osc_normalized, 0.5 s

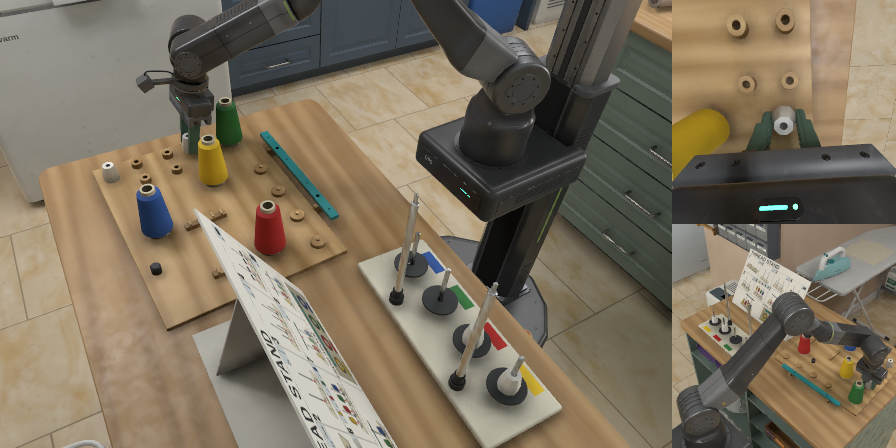R 657 -287 36, 17 0 -99, 1 -100 0, 30. Base. Camera 902 659 764, -38 -58 -72, -86 52 4

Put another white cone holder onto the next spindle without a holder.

[-0.115, 0.269, 0.608, 0.000, 0.000, 0.000, 0.56, 0.000, 0.000, 0.000]
